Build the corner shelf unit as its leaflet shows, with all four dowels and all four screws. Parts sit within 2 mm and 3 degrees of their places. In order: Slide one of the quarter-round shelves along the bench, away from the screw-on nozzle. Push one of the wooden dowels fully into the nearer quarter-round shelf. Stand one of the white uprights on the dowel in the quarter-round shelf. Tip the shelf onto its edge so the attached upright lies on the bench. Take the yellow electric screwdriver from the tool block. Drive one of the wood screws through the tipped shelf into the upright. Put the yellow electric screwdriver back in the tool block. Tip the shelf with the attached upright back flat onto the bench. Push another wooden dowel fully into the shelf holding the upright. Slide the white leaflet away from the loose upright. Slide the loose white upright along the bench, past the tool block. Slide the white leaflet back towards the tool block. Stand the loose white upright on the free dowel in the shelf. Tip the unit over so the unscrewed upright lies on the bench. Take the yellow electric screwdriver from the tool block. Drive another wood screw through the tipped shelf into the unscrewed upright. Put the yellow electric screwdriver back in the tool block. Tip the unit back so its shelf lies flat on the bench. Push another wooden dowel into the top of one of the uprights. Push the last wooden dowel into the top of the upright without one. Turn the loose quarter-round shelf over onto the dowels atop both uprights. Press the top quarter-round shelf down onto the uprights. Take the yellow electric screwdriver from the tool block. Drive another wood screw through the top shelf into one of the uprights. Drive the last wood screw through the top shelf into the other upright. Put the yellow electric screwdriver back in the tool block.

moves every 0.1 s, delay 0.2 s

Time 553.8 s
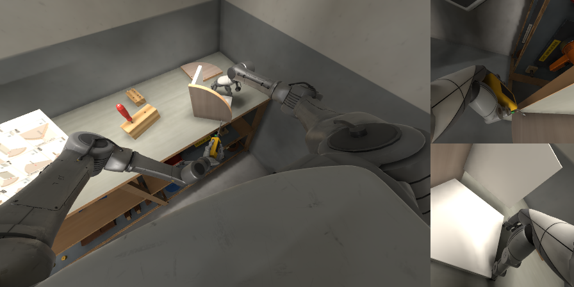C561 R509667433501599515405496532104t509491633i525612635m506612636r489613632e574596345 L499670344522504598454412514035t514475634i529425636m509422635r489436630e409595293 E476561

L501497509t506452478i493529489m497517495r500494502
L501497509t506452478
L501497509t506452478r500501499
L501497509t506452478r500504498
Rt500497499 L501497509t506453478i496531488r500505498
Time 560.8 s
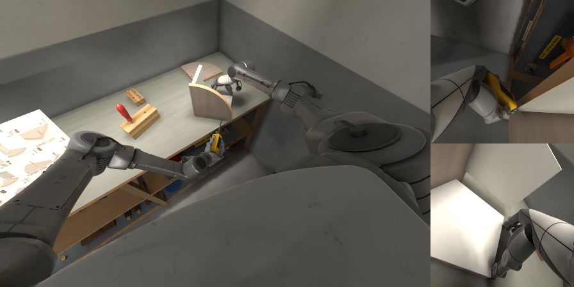C561 R510667433501599515405496531100t509493633i524606636m506612636r489613632e574595345 L500670350521504598452413514035t515474633i526423636m507422635r488435630e411595294 E476561

Ri502498500 Lt506453478
Lt506453478r500501500
Ri502500500 Lt506453478r500504499
Lt506453478
Lt506453478r500499500
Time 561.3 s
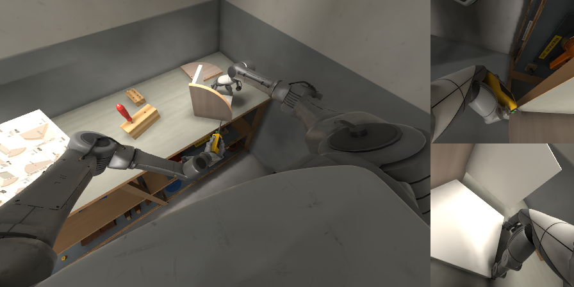C561 R510667433501599515405496531100t509493633i524605636m506612636r489613632e574595345 L500670350521504598452413514035t515474633i526423636m507422635r488433631e411595294 E476561

Lt506453478r500495501
Lt506453478r500496501
Ri502500500 Lt506453478r500501500
Lt506453478r500506498
Ri503501500 Lt506453478r500505499
Ri503501499 Lt506453478r500499500
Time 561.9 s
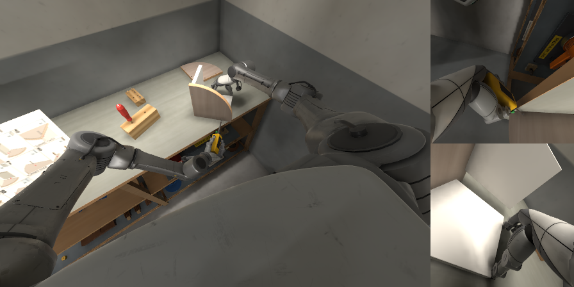C561 R510667433501599515405496531100t509493633i524606637m506612636r489613632e574595345 L500670350521504598452413514035t515474633i526423636m507422635r488433631e411595294 E476561

Lt506453478r500495502
Ri502501499 Lt506453478
Ri503503499 Lt506453478r500499500
Ri503505498 L501497509t506453478
Ri503506498 L502497510t506453478r500502499
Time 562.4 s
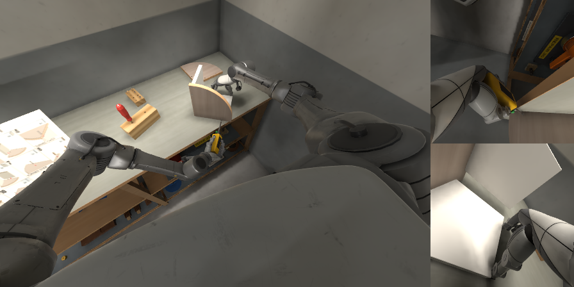C561 R510667433501599515405496531100t509493633i524606637m506612636r489613632e574595345 L500670350521504598452413514035t515474633i526423636m507422635r488432631e411595294 E476561

Ri503507498 Lt506453478r500503499
Ri503507498 Lt506453478r500504499
Ri503507498 Lt506453478r500502500
Ri503506498 Lt506453478r500498501
Lt506453478r500495501
Lt506453478
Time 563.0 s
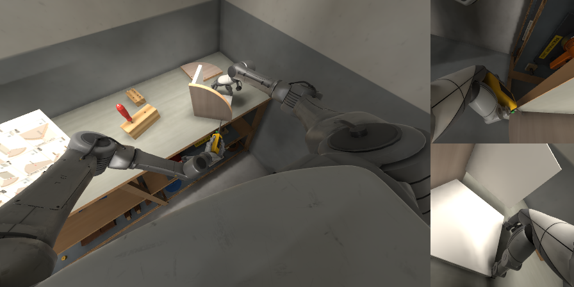C561 R510667434501599515405496531101t509494633i525612635m506612636r489613632e574595345 L500670350521504598452413514035t515474633i526423636m506422635r488435630e411595294 E476561

Lt506453478r500499500
Lt506453478r501506498
Ri502502499 Lt506453478
Lt506453478r500504499
R496499493 L500497505t506453478r500499501e501499501
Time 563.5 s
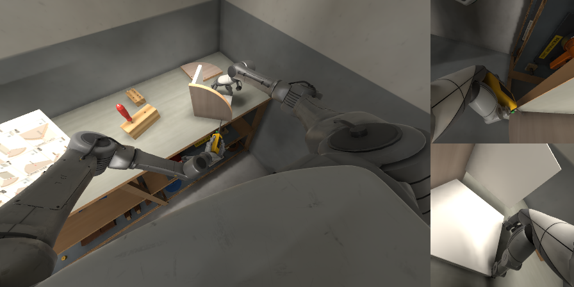C561 R510666434501599515405496531102t509495634i526614634m506612636r489613632e574595345 L500670350521504598452413514035t515474633i526423636m506422635r489434630e411595294 E476561

R497495495 L498497497t506453478r500497501e495505494
R498485497i501501500 L495496486t506453478r500496501e490506491
R499470498 L493493475t506453478
R500459499t500499500i499498501 L493482470t506453478m499519494r500501500
R500455498t499497500i498497501 L496466475t506453478r500505499
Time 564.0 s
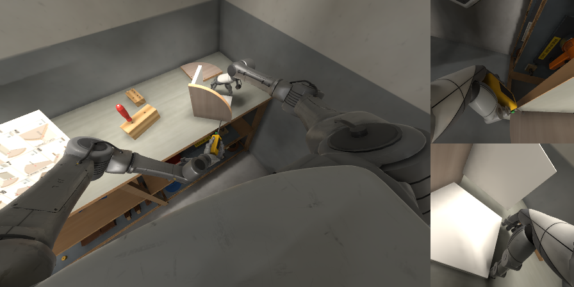C561 R509663433501599514405496532104t509494633i527615634m506612636r489613632e574594345 L499669346521504598453413514035t515474633i527423636m507421636r489432631e408597290 E476561

R500454499t499496500 L497456481t506453478
R500457500e509480507 L498454483t506453478r500498500e489473511
R499464500 L497460486t506453478r500495501e491476509
R499473498 L498469489t506453478e494483506
R499483498 L499481493t506453478r500502499e496490503
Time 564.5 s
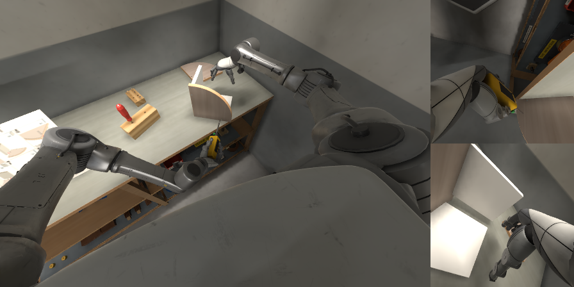C561 R509639434501599514406496534104t509490633i525612635m506612636r489613632e583584348 L497649334522504597454412514035t515474633i527423636m507421636r489433631e400586294 E476561

L500491496t506453478r500506498e499497501
R500498499 Lt506453478e499499500
Lt506453478r500501500
R500498498 Lt507453478r500496502
R500493497502501501500 Lt507453478r500495502
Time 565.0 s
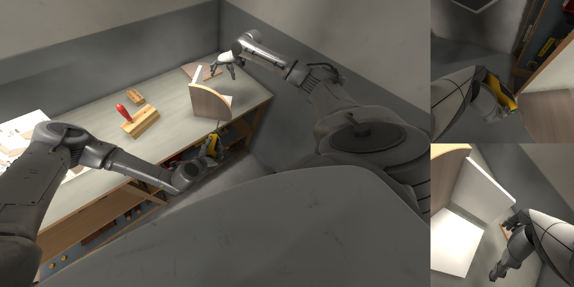C561 R509635434501599514406496534104t509490633i525612635m506612636r489613632e584582349 L496645333522504598454412514035t515474633i527423636m507421636r489437629e400584294 E476561

R502485495505504503500 Lt507453478r500496501
R505475492508507504500 Lt507453478
R508464489510509506500 Lt507453478r500502499
R513459488512511507500 Lt507453478r500505499
R520458489512513508500 Lt507453478
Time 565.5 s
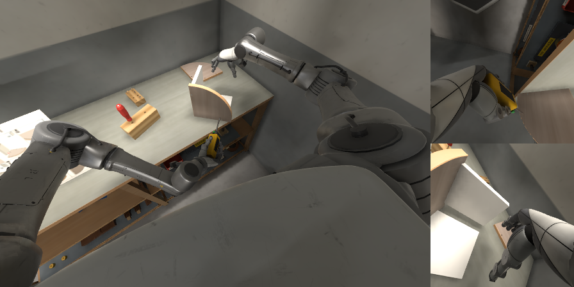C561 R511627432498597522409489540104t509490633i525612635m506612636r489613632e590582346 L497645333522504598454412514035t515474633i527423636m507421636r489432631e400584294 E476561

R527460490512514507500 L499499499t507453478r500501500
R532461491511514506500 Lt507453478r500495501
R536462491511514506500 Lt507453478
R538463490511515506500 Lt507453478
R541466487510515506500 Lt507453478r500504499
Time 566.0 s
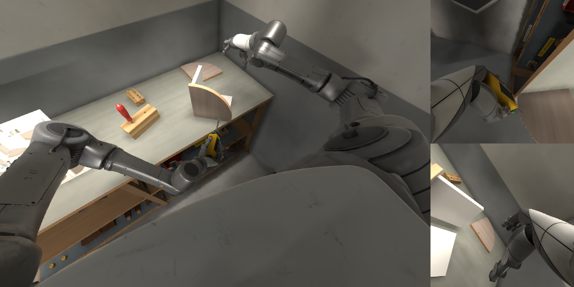C561 R526604428494589545425466557104t509490633i525612635m506612636r489613632e610584331 L496645333522504598454412514035t515474633i527423636m507421636r489432631e399584294 E476561

R543468485510515505500e517515472 Lt507453478r500506498
R543469484510515504500 Lt507453478m499519493
R544470483509516504500 Lt507453478r500498501
R543471483509515504500 Lt507453478r500495502
R542473484508514504500 Lt507453478
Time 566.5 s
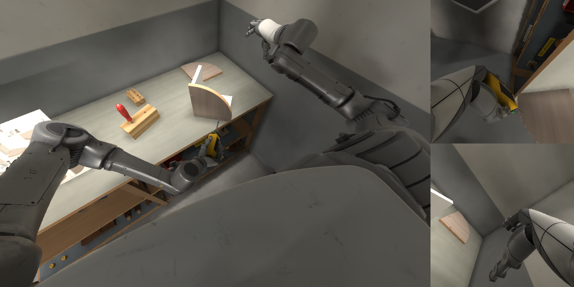C561 R546588423499580560444450566104t509490633i525612635m506612636r489613632e618589319 L496645333522504598454412514035t515474633i527423636m507421636r489437629e399584295 E476561

R536477486507513503500 Lt507453478
R526482489505510502500 Lt508453478r500501499
R515489494503506501500 Lt508453478r500502499
R507495497 Lt508453478r500503499
R502499498501501499500 Lt508453478r500504499
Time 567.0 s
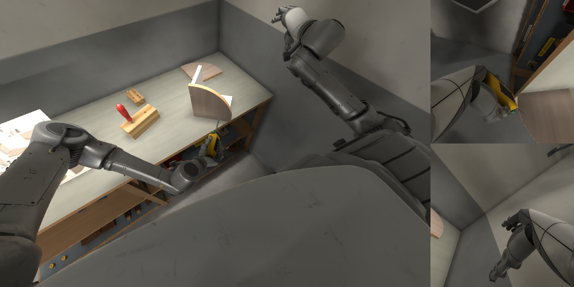C561 R564576417507572569463438569104t509490633i525612635m506612636r489613632e623595308 L496645333522504598454412514035t515474633i527423636m508421636r489432631e399584295 E476561

Lt508453478r500502500
Lt508453478r500498501
L499495495t508453478r500495501
L497489489t508453478
L495481480t508453478r500499500
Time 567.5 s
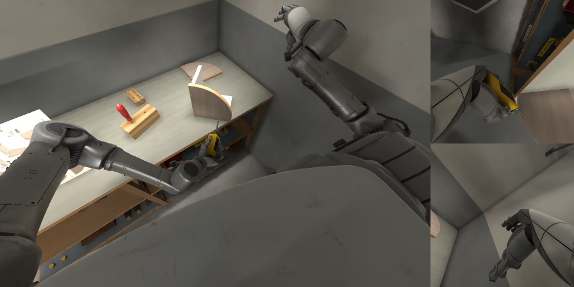C561 R565576416509572569463438569104t509490633i525612635m506612636r489613632e623596306 L496645333522504598454412514035t515474633i527423636m508421636r489434631e399584295 E476561

L493473470t508453478r500506498
L491465469500498498500t508453478e491490499
L490458474500495494500t508453478r500503499e490491498
L491458488500492491500t508453478r500497501
L493464504500489488500t508453478r500495502
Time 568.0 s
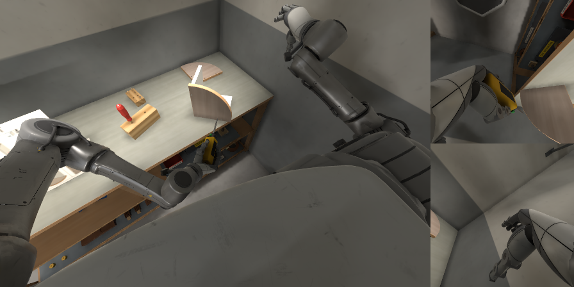C561 R565576416509572569463438569104t509490633i525612635m506612636r489613632e623596307 L492629320519504598451414513035t515474633i527423636m508421636r489437629e394580294 E476561

L494469516499487486500
L495473522499487486500t509453478m498520493r500501500
L495475524500488486500
L495475525500488486500
L495475524499487486500t509453478r500498500e500500500
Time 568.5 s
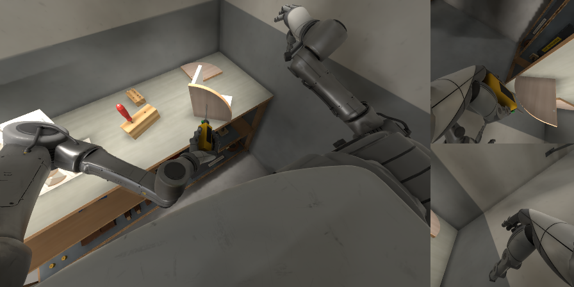C561 R565576416509572569463438569104t509490633i525612635m506612636r489613632e623596307 L489615327500504600432427503035t515474633i527423636m507421636r489433631e391580292 E476561

L496475524499487486500e502500502
L495475524500488486500e502501501
L493475523500488486500t509453478r500504499e501502500
L491476522500488486500e500503499
L489477521499488485500e500502499
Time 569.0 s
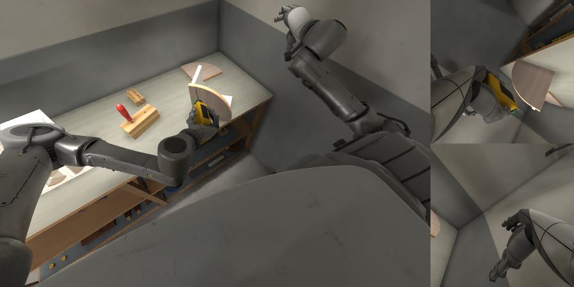C561 R565576416509572569463438569104t509490633i525612635m506612636r489613632e623596306 L485602341478508597417446486035t515474633i527423636m507421636r489432631e391581291 E476561

L487476519499489485500t509453478r500497501e498501498
L485476518500489485500t509453478r500494502e497502497
L483477517500489485500e496502496
L481478515499489485500t509453478r500501500e495504495
L479478514500489485500t509453478r500504498e494503495
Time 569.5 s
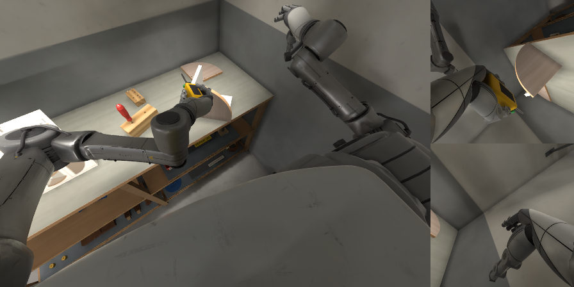C561 R565576416509572569463438569104t509490633i525612635m506612636r489613632e623596306 L478591353461518590410470468035t515474633i527423636m507421636r489432631e391582290 E476561

L478479513500490485500e494502495
L478478513500490484500r500500499e494501495
L478478513499490484500r500501500
L477478514499489485500r500502500
L477479514500489485500
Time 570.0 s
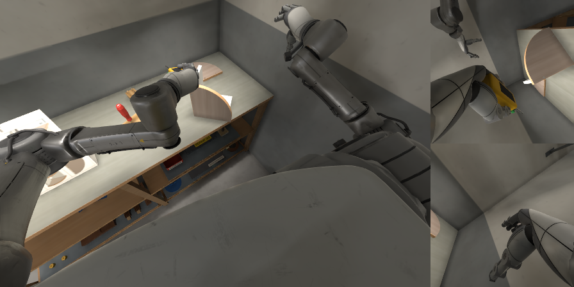C561 R565576416509572569463438569104t509490633i525612635m506612636r489613632e624596306 L466581361452533581413496451035t515474633i527423636m507421636r489434630e388583288 E476561

L477479513500490485500r500499501
L476479511500490485500r500495502
L475480509500490484500
L474482508500490484500
L472483507500490484500
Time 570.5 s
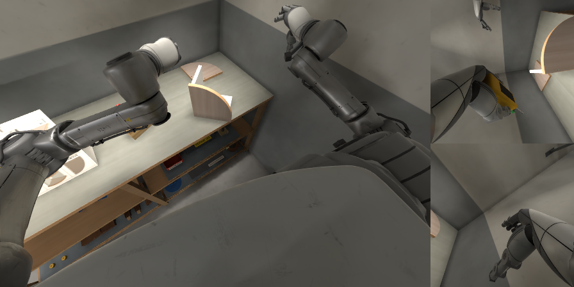C561 R565576416509572569463438569104t509490633i525612635m506612636r489613632e623596306 L453571368449549571426518435035t515474633i527423636m507421636r489433631e387583286 E476561

L471483506500490484500r500502499
L470485504501491484500
L469486502501491484500
L467487500501491484500e492504491
L467488500500491484500e492503491
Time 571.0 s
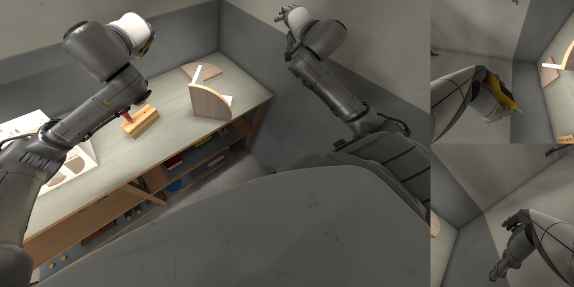C561 R565576416509572569463438569104t509490633i525612635m506612636r489613632e624596306 L438564372455564562447537424035t515474633i527424636m507421636r489433631e385586283 E476561

L467488500501491484500e494504492
L467488500501491483500
L467489499501491484500
L466487499501491484500
L466488500500491484500
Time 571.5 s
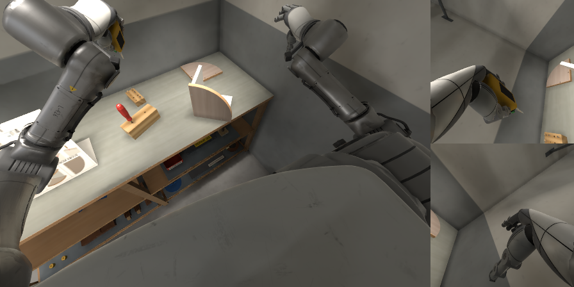C561 R566576416509572569463438569104t509490633i525612635m506612636r489613632e624596306 L421559372467576556474550417035t515474633i527424636m507421636r489433631e381588279 E476561

L466488500500491484500
L469489499501491485500
L474491499501492487500
L483493499500495492500
L492496498500498497500
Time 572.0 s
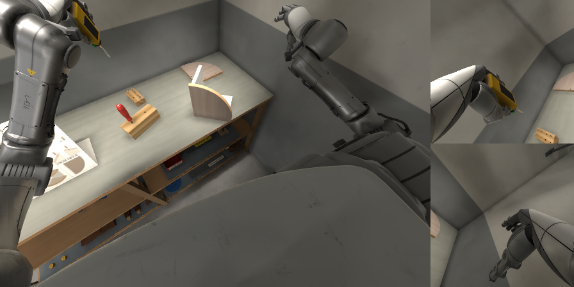C561 R566576416509572569463438569104t509490633i525612635m506612636r489613632e624596306 L405554373482583553503554416035t515474633i527424636m507421636r489433631e380589276 E476561

hold
hold
hold
L500498498
hold
B501506496
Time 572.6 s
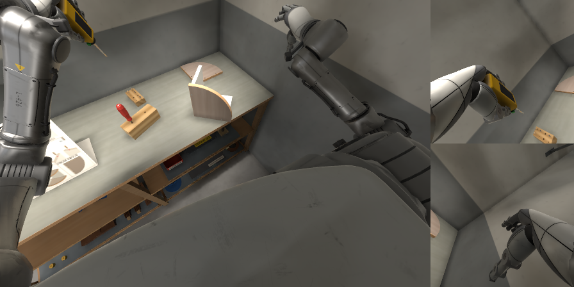C561 R566576416509572569463438569104t509490633i525612635m506612636r489613632e624596306 L402553373484584552508554416035t515474633i527424636m507421636r489433631e380589276 E476561

B502516490
B503527484
B504538478
B505548472
B506555467
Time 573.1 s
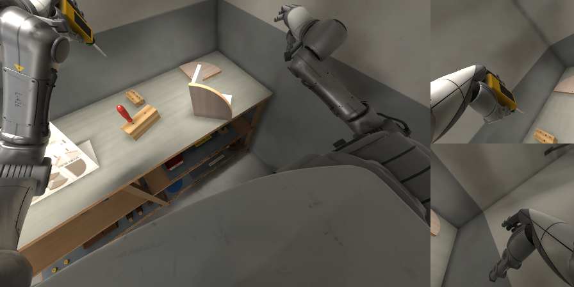C561 R565576416508572569463438569104t509490633i525612635m506612636r489613632e623595307 L401553373484584552508554416035t515474633i527424636m507421636r489433631e379589275 E476561

B507561464
B508564462
B508567460
B508566460
B508564461
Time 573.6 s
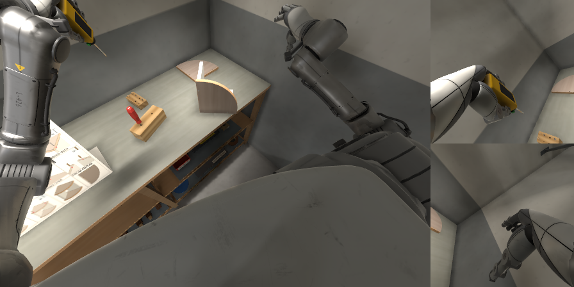C561 R565576416509572569463438569104t509490633i525612635m506612636r489613632e624596307 L402553373484584552508554416035t515474633i527424636m507421636r489433631e379589276 E476561

B508560464
B507554468
B505547472
B504538477
B503527484
